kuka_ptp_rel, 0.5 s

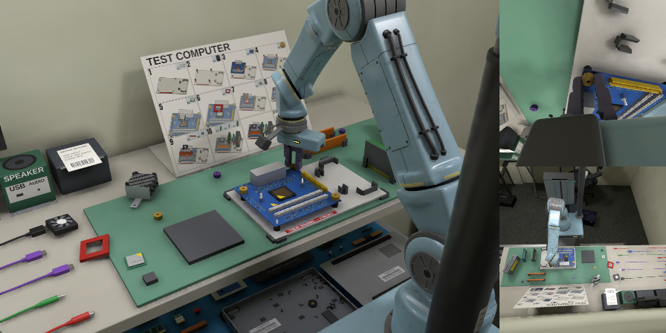R joints 0 30 -10 108 -6 50 40, 539 -56 51, 0 0 -100, -91 -40 0, 16. Torso joints 464. Base. Camera -257 564 625, 73 -46 -50, -55 -84 -2

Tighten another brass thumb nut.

PTP_REL {A1 -2.85, A2 0.46, A3 -4.38, A4 -0.32, A5 3.16, A6 0.65, A7 17.52}
GRIP(9.2)
